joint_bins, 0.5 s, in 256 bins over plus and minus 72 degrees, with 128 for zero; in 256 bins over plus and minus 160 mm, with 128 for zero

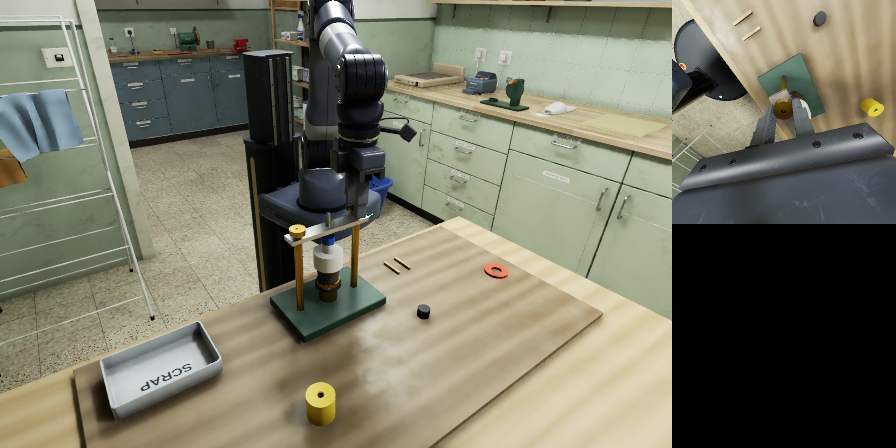R joints 38 27 71 0 82 76, 427 -290 1029, 0 0 -100, 91 -41 0, 26. Torso joints 436. Base. Camera 849 -804 1360, -59 65 -48, 73 68 1

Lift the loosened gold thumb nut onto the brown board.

128 128 128 128 128 28 40 128 128 128 128
